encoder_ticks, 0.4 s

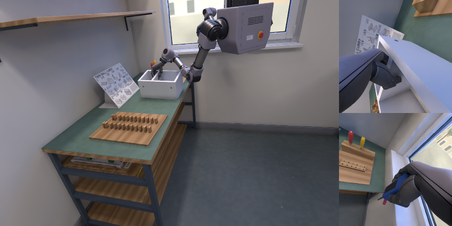R joints 65 -7 74 7 -102 -13, 693 -179 1190, 1 0 -100, 93 37 1, 36, tips 14 23 124, 23 73 126, 5 74 125, -13 74 122, -33 69 109. L joints 22 6 94 -31 -97 16, 501 421 950, -31 31 -90, -80 -59 7, 10, tips 17 -36 124, 22 -62 126, 5 -60 125, -12 -57 122, -30 -56 109. Torso joints 479. Base. Camera -927 985 1417, 81 -36 -47, -46 -88 -11
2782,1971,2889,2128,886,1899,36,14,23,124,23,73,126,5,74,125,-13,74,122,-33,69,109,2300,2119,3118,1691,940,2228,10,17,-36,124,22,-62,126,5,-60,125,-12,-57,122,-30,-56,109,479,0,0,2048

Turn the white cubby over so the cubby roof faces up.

2785,1971,2884,2127,889,1899,21,19,61,109,21,50,119,5,63,122,-12,67,120,-33,70,109,2277,2170,3199,1852,953,2329,0,20,-72,104,20,-40,116,5,-48,119,-12,-52,120,-30,-56,109,480,0,0,2048
